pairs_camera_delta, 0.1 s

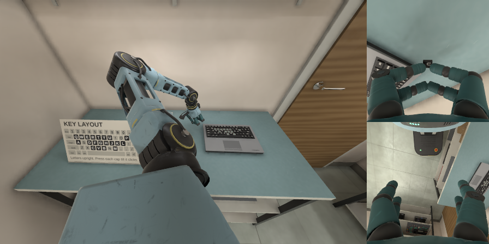R 230 130 64, 0 74 67, -22 -66 72, 112, tips 19 -66 131, 19 66 131, -19 66 131, -19 -66 131. L 77 -4 772, 22 60 77, -59 -55 59, 5, tips 19 10 109, 19 -11 110, -19 -7 108, -19 6 107. Base. Head 77 42. Camera 1375, 0 -74 -68

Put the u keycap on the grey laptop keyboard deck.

R: position x=+0 y=+0 z=+0 rotation rx=+0.0 ry=+0.0 rz=+0.0 | L: position x=+80 y=+8 z=-9 rotation rx=-0.1 ry=+9.5 rz=+8.1 grip=-5 thumb thumb_x=+0 thumb_y=-4 thumb_z=-2 index index_x=+0 index_y=+4 index_z=-3 middle middle_x=+0 middle_y=+1 middle_z=+0 ring ring_x=+0 ring_y=-1 ring_z=+0 | base forward=+0 left=+0 turn_left=+0.0 | head pan=-0.1 tilt=+0.0
